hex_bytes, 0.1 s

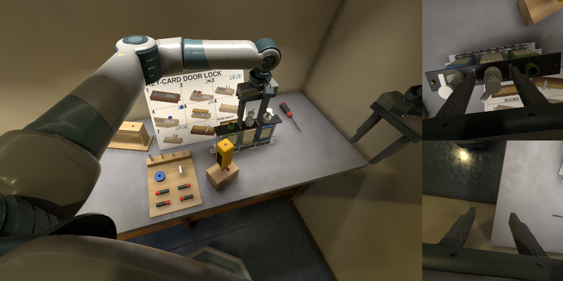R 463 436 310, 0 100 0, -26 0 97, 68. L 151 499 498, -1 100 0, -97 -1 -26, 73. Base. Camera 655, 0 78 62, 100 0 0

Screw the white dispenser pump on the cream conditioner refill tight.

8008008008008008007817FB80280180D8095626E9800800800
